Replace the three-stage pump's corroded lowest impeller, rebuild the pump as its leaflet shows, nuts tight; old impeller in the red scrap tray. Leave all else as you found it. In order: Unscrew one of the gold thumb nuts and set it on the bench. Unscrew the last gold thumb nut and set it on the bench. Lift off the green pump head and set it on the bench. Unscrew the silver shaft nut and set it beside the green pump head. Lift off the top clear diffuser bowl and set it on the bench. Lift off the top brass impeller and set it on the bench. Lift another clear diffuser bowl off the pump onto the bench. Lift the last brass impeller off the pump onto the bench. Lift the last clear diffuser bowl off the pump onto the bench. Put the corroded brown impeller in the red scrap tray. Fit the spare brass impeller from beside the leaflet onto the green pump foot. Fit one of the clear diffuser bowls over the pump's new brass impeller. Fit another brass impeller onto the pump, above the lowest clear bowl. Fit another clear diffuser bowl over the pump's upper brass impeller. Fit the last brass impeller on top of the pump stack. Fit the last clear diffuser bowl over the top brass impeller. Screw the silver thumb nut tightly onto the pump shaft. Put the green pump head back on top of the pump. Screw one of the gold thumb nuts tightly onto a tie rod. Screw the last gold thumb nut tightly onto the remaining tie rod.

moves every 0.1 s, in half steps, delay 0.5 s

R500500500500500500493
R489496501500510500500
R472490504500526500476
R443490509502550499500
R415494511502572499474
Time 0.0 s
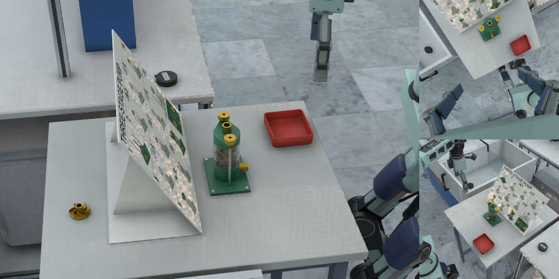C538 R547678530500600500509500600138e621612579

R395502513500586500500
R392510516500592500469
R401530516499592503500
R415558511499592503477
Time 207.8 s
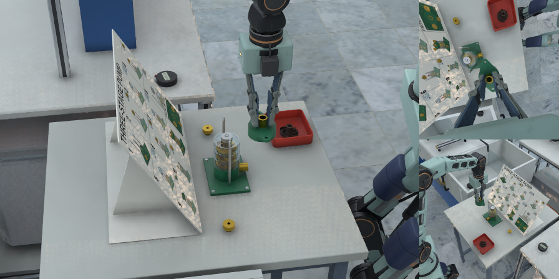C538 R518714538501600501599499513019e596622564

R501512502
hold
hold
hold
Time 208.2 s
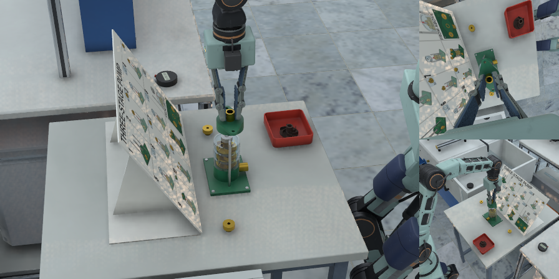C538 R505720546501600500599499513019e587627563

R500508500
R500516500
R500520500
R500518500
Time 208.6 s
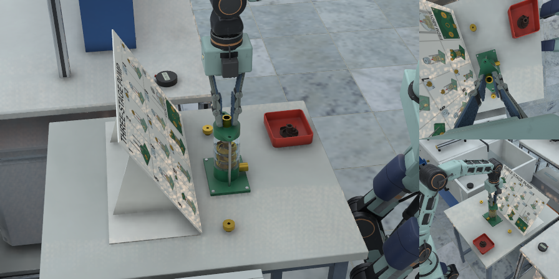C538 R504723546500600500599500513019e587627563

R500514500
R500510500
hold
hold
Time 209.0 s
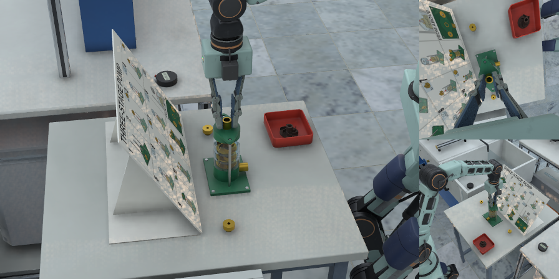C538 R504726546500600500599499513019e586628563

R500502500500498500513
R499498498
R500484496500490500500
R500466488500478500500
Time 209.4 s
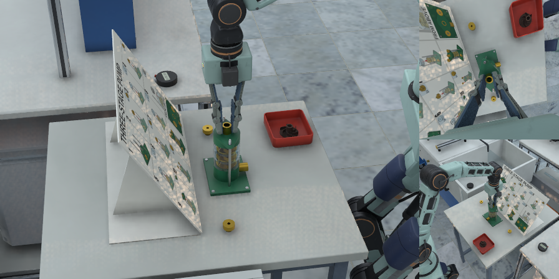C538 R504728546500600500599500513019e585628563

R501458461500454500500
R501462428500430500500
R500478406500416500500
R500492397500410500500
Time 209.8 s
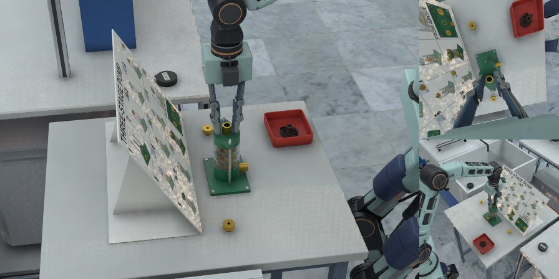C538 R504727546500600500599500517032e586628563

R500510397500408500503
R502528401499408498500
R502556417499408498500
R501578436498408501500
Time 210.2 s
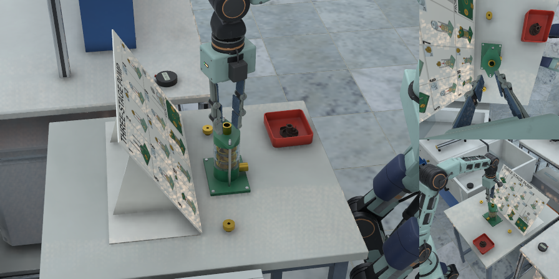C538 R505719532500600500579500561032e585629561

R501592456498412501500
R502594474497416499500
R499584487497426499500
R500566496498442501500
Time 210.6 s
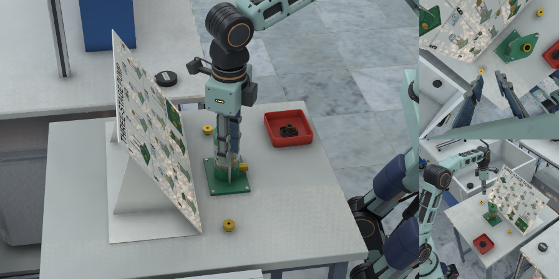C538 R505725511501600501521499598035e579637554

R502544499498466501500
R500526500498486501500
R498512501500496500500
hold
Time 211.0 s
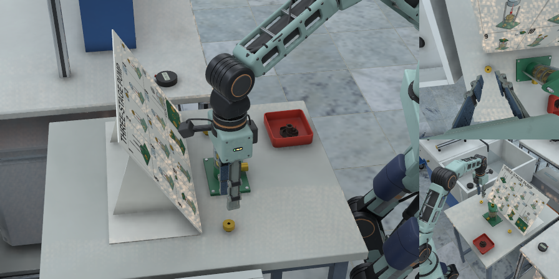C538 R505745504501600501459499591035e572644552

hold
hold
R500510500
R500522500500498500500
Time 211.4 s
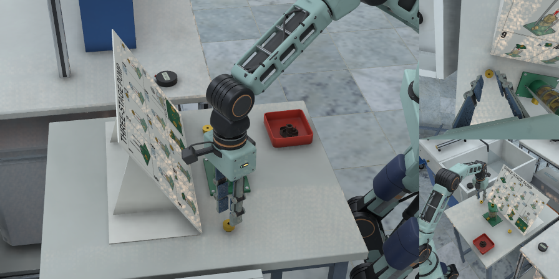C538 R505752504500600501444500583035e570647552

R501528502
R500524500
R500518500
R500512500
R500506500
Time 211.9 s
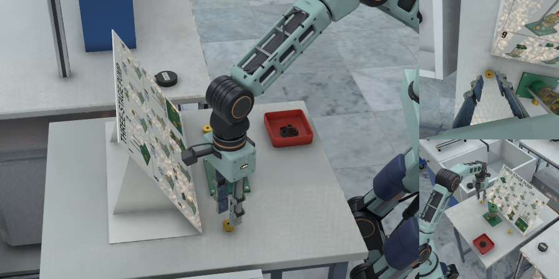C538 R505753504500600501444500583035e569648551

hold
R500500500498500501479
hold
R500500500500500500500
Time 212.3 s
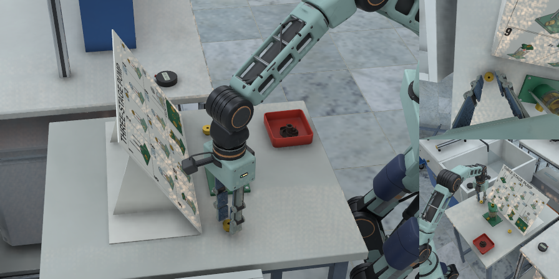C538 R505758504500600501444500583035e568649551

hold
hold
hold
hold
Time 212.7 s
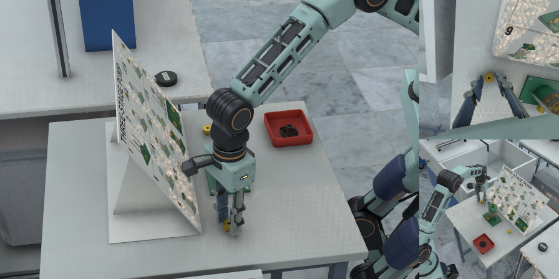C538 R505759504500600500444500583028e568649551

hold
R500484500500490500500
R500464500500476500500
R498440501500448500500
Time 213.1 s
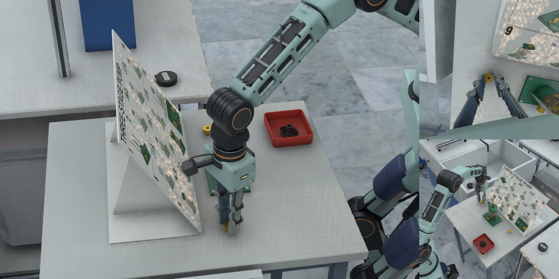C538 R505759504500600500444500583024e568649551

R499424503500422500500
R500416504499412498500
R500416509501410497500
R499420514502408499500
R500422521500408500500
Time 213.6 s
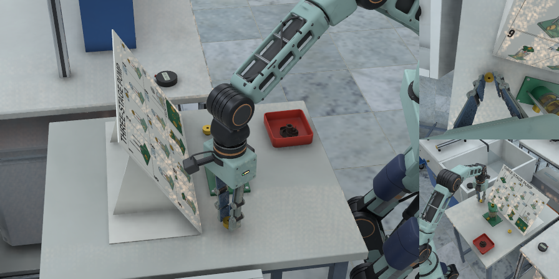C538 R505754504500600500433500574024e569646553

R501424531499408498500
R503430542499408498500
R502450556500408500500
R503470571502408499500
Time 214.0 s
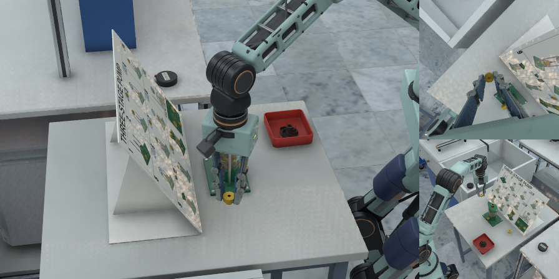C538 R505735505500600500401500516024e571641560

R504488580501408497500
R503502579501410497500e515480551
R502514570500418500500
R501522552500434500500
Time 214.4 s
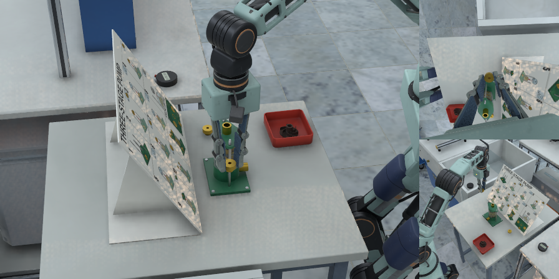C538 R505719513500600500414499449024e574635570

R500522530502456499500
R501520511502476499500
R501512502
R500502500500498500500
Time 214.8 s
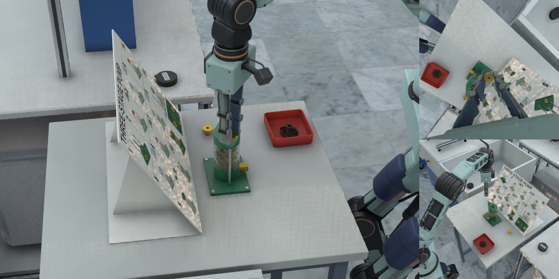C538 R506718530500600500466500406024e577630582

hold
R500500500
R500502500
R500510500
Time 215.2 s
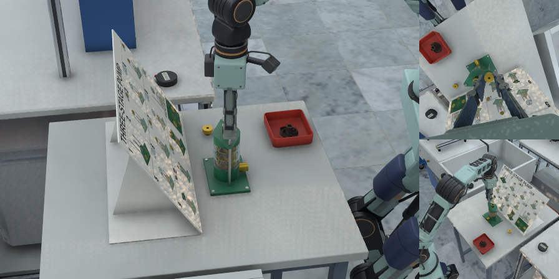C538 R506722536500600501494501400024e576631585

R500516500
R500516500
R500512500498506501500
R500508500498540501500
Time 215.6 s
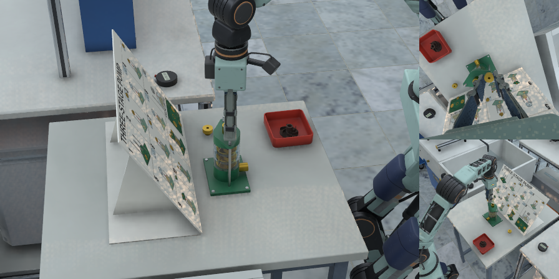C538 R506723536500600501494501400024e576631585

R500502500500576500500
R500500500502596499500
R502500499500604500500
R502500499500608500500
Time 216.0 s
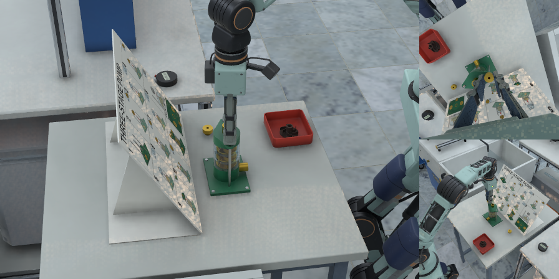C538 R506726536500600500492500400024e575631585

R502500499502610499500
R500500500502610499500
R500500500500610500500
R499500498500610500500
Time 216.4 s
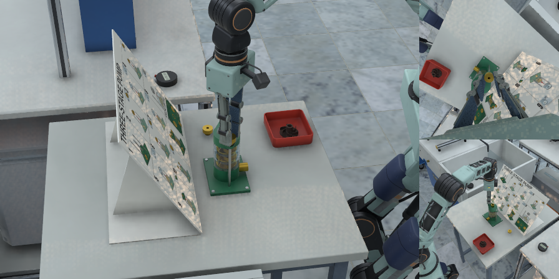C538 R506726536500600500432500426024e578630581

R499500498502610499500
R499500498502608499500
R499500498500608500500
R499500498501610502500
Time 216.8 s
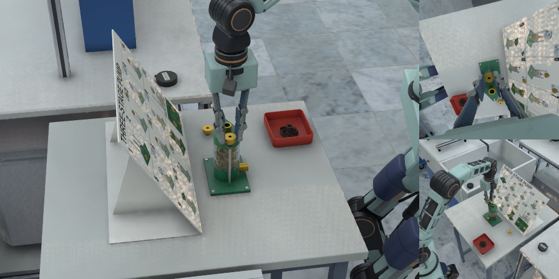C538 R506726536500600500400500500024e580629576

R499500498501608502500
R499500498501608502500
R499500498501608502500
R499500498501608502500
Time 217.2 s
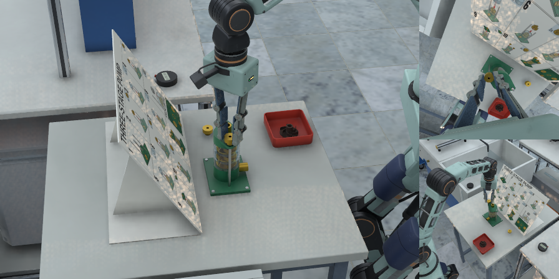C538 R506726536500600500433500574024e582628572

R499500498502608499500
R499500498502610499500
R499502498503608501500
R499502498503608501500
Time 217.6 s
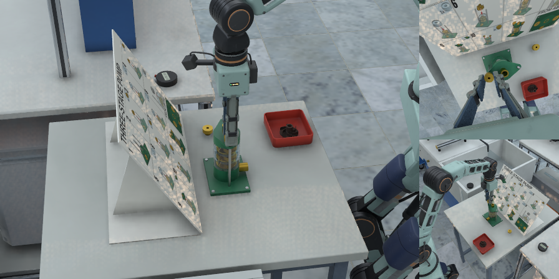C538 R506726536500600500509500600024e583628567

R500502500503610501500
R500502500501610502500
R500502500502608499500
R499502498502600499500
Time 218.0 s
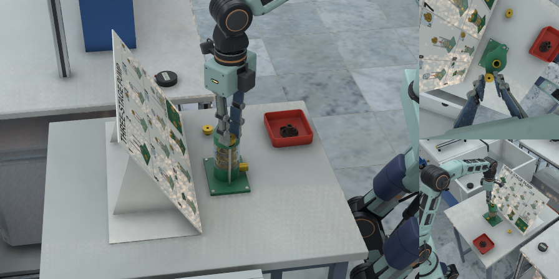C538 R506726536500600500579500561024e585628563

R500502500500586500510
R500502500500550500506
hold
hold
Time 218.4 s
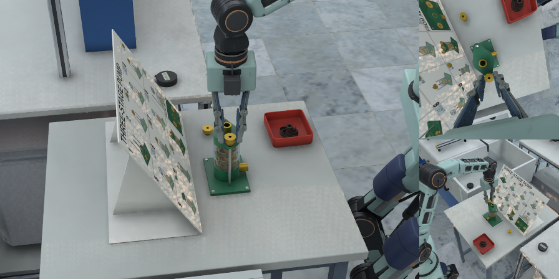C538 R506726536500600500599500483024e587629558

R500502500500500500500
hold
R498500501500494500500
R498498501500460500500
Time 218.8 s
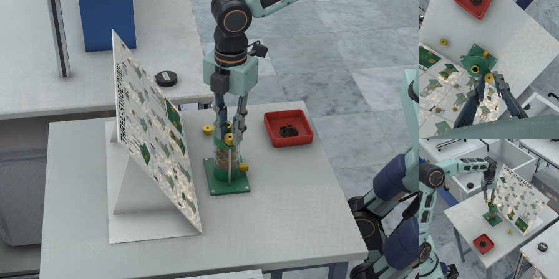C538 R506726536500600500583500445024e587629556

R500498500500424500500
R500498500500404500500
R500500500500394500500
R500500500500392500500
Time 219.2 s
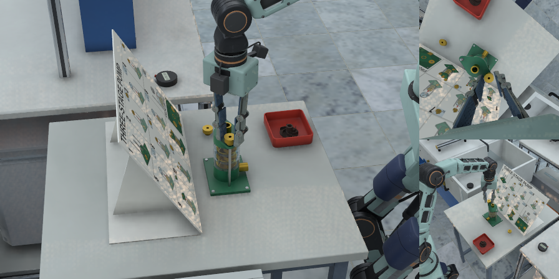C538 R506726536500600500584500446030e587629556

R500500500500392500500
R500500500499392498500
R500500500499390498500
R500500500500392500500
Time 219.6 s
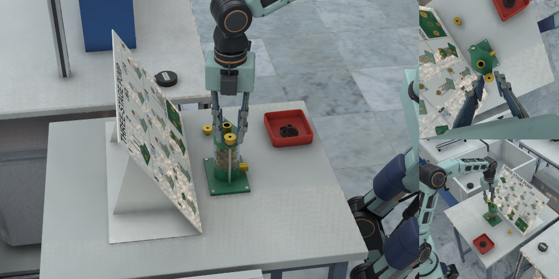C538 R506726536500600500599500511030e586629560

R502500499500390500500
R500500500499392498500
R500500500499392498500
R500500500499390498500
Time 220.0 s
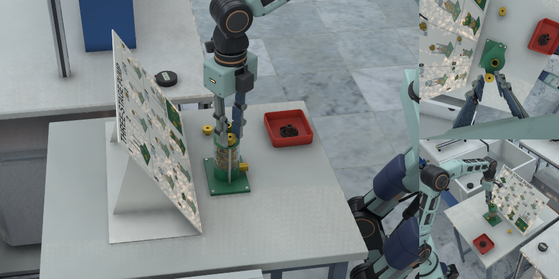C538 R506726536500600500560500580030e584628564

R500500500500392500500
R500500500498392501500
R501500502499392498500
R501498502499390498500
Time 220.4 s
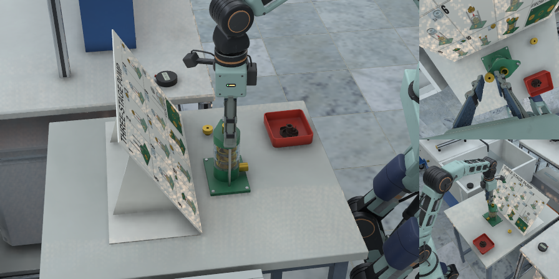C538 R506726536500600501481499598030e582628569

R499500498500392500500
R500500500500392500500
R502500499499392498500
R500500500499392498500
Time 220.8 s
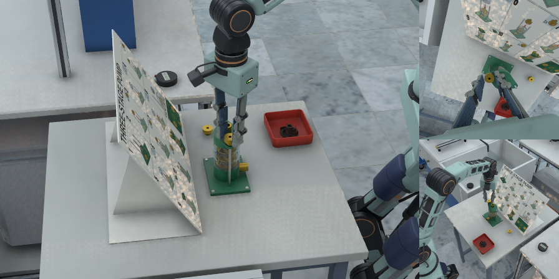C538 R506726536500600500415500552030e581628574

R500500500500392500500
R500500500500390500500
R500500500500394500500
R500500500500402500500
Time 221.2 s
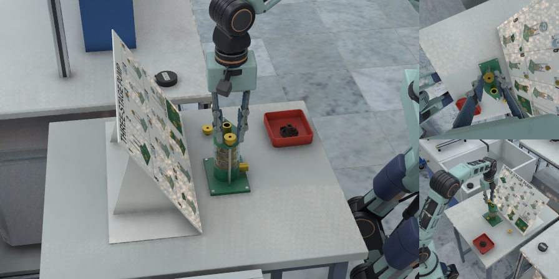C538 R506726536500600500404500473030e579629578

R500500500499414498500
R500500500499450498500
R498502501500484500500
hold
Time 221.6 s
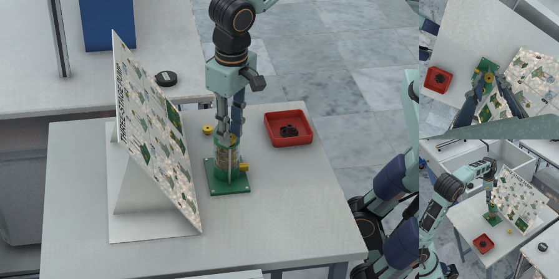C538 R506726536500600501454501411030e576631583

R502500499500500500484
hold
hold
hold
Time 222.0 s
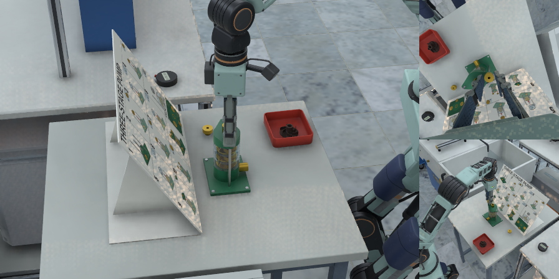C538 R506726536500600501494501400030e575632585

hold
hold
hold
hold
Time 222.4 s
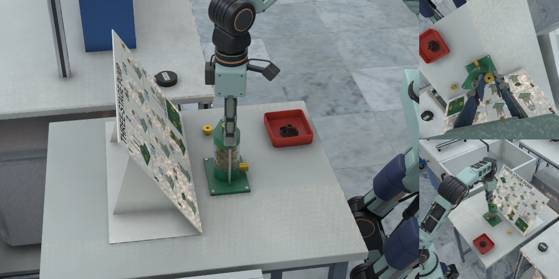C538 R506726536500600501494501400025e575632585

R499500498498540501500
R499500498498580501500
R499500498500598500500
R500500500501604502500
R500500500501606502500
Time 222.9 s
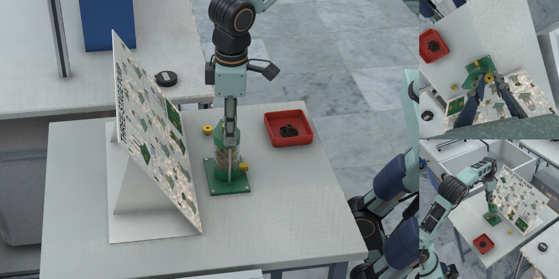C538 R506726536500600501494501400024e575632585

R500500500500610500500
R500500500500610500500
R500500500501608502500
R500500500501608502500
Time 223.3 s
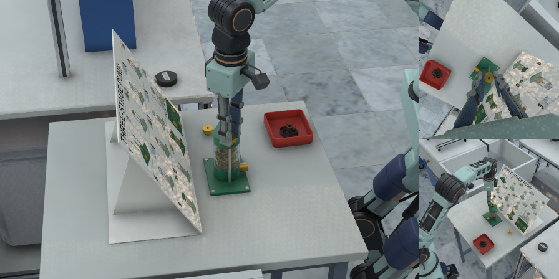C538 R506726536500600500432500427024e577630581

R500500500501610502500
R500500500501610502500
R500502500501608502500
R500502500502608499500
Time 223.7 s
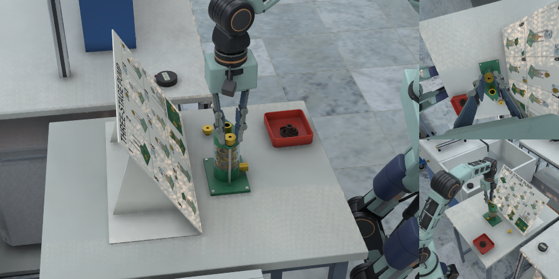C538 R506726536500600500400500501024e579629577

R500502500502608499500
R500502500503610501500
R500502500501608502500
R502502499501610502500
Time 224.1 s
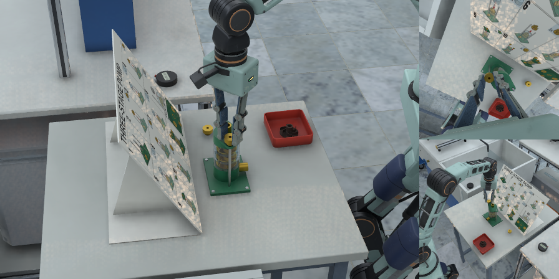C538 R506726536500600500433500574024e581628572

R502502499503608501500
R500502500502608499500
R500502500502608499500
R499502498502610499500
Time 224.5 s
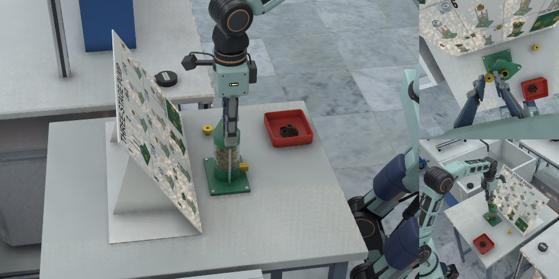C538 R506726536500600500509500600024e583628568

R499502498502610499500
R499502498502608499500
R499502498502606499500
R499502498502600499500
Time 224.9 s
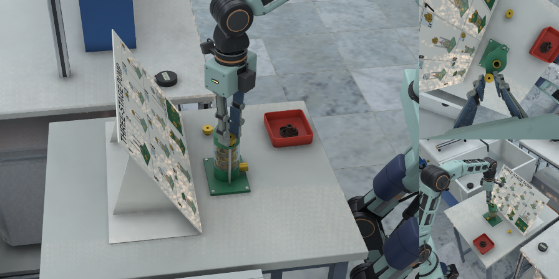C538 R506726536500600500579500561024e585628563

R499502498502586499510
R499502498500552500506
hold
hold
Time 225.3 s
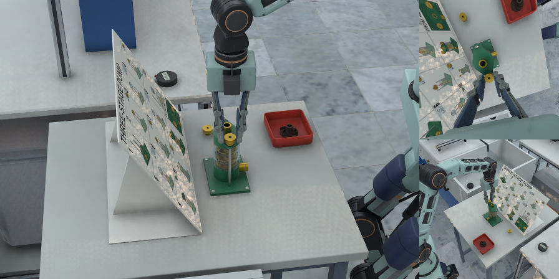C538 R506726536500600500599500483024e587629559

hold
hold
hold
hold
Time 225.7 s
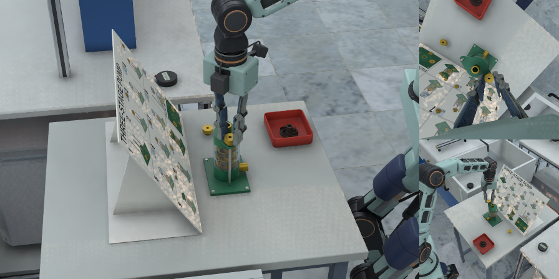C538 R506726536500600500583500445024e587629556

R499498503500494500500
R500500500500462500500
R500500500500424500500
R500500500500404500500
